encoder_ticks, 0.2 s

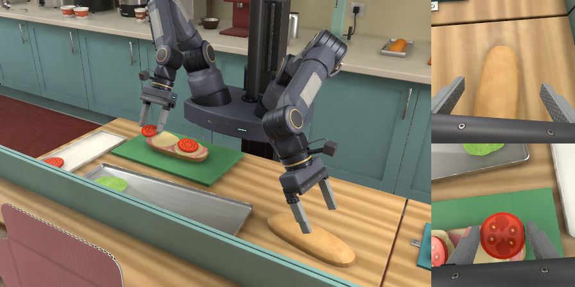R joints -8 27 14 120 104 -35 83, 474 -119 97, 49 -2 -87, -5 -100 0, 63. L joints 21 54 17 53 112 -69 88, 639 485 86, 10 51 -86, 98 -20 0, 104. Torso joints 482. Base. Camera 1385 649 642, -77 -45 -46, -50 86 1
1952,2351,2202,3416,3226,1651,2990,63,2290,2660,2242,2649,3326,1262,3046,104,482,0,0,2048

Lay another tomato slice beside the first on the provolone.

1899,2374,2212,3434,3211,1626,3071,62,2290,2660,2242,2649,3326,1262,3046,104,482,0,0,2048
